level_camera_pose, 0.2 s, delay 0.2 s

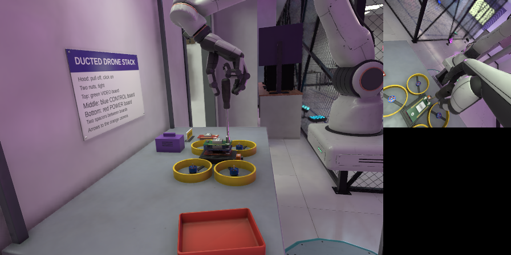R 119 76 816, -1 100 0, 99 1 15, 47, tips 21 32 177, 34 100 178, 9 101 178, -14 57 94, -30 55 84. Base. Camera 1215, -2 25 97, 100 8 0
R530519454499600500599501515047t500500500i500500500m500500500r500500500l500500500 B500500500

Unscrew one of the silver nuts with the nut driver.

R530519454500600499581499442036t500505500i500496500m500494500r500500499l500499499
